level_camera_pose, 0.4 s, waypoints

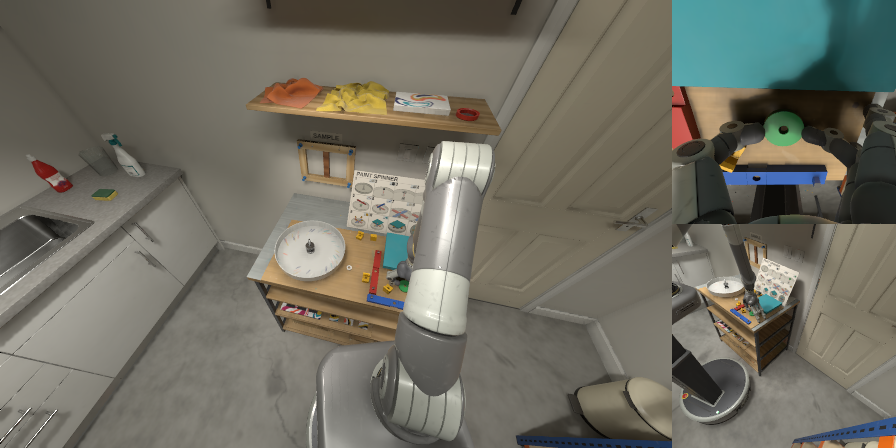R 299 898 455, 3 100 -1, 97 -3 -25, 44, tips 0 -35 158, 30 108 170, 0 32 160, -30 104 172. Base. Camera 1759, 0 74 67, 100 0 0
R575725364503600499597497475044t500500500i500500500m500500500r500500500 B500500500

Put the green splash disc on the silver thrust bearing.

R573718364503600499597497475029t500503498i500493504m500495499r500492504
